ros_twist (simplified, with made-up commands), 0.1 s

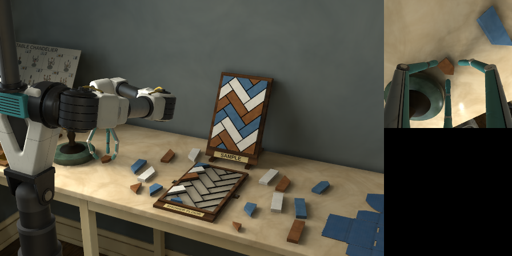R 508 91 29, 0 0 -100, -91 -42 0, 62, tips 0 -37 200, 32 19 199, -32 19 199. Base. Camera -964 -1071 916, 82 42 -38, 46 -89 0

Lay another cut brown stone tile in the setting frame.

twist: {linear: {x: 0.013, y: -0.004, z: -0.050}, angular: {x: 0.00, y: 0.00, z: 0.00}}
gripper: {position: 0.043}
thumb: {thumb_x: 0.000, thumb_y: 0.050, thumb_z: 0.000}
index: {index_x: -0.050, index_y: -0.030, index_z: 0.000}
middle: {middle_x: 0.040, middle_y: -0.030, middle_z: 0.000}
cmd_vel: {linear: {x: 0.000, y: 0.000}, angular: {z: 0.00}}
